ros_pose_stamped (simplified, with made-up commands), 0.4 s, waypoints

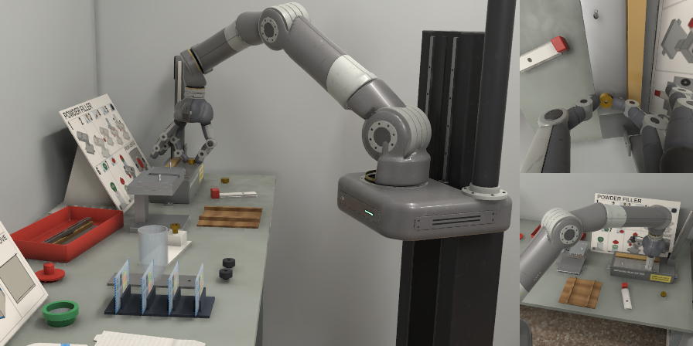R 361 -643 97, 5 -3 -100, 86 -51 6, 19, tips 0 -23 175, 30 106 171, 0 20 177, -30 106 172. Base. Camera 818 1273 493, -32 -92 -22, -94 33 2
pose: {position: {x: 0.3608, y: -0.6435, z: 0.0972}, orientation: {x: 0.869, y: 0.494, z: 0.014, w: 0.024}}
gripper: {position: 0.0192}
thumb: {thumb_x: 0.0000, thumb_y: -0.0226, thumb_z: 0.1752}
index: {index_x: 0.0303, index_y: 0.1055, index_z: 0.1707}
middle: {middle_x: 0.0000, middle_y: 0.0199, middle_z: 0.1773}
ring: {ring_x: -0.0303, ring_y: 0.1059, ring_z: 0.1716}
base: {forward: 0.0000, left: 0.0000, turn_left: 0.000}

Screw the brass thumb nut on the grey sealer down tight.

pose: {position: {x: 0.3611, y: -0.6436, z: 0.0993}, orientation: {x: 0.758, y: 0.652, z: 0.018, w: 0.020}}
gripper: {position: 0.0262}
thumb: {thumb_x: 0.0000, thumb_y: -0.0262, thumb_z: 0.1753}
index: {index_x: 0.0303, index_y: 0.1115, index_z: 0.1670}
middle: {middle_x: 0.0000, middle_y: 0.0245, middle_z: 0.1775}
ring: {ring_x: -0.0303, ring_y: 0.1066, ring_z: 0.1714}
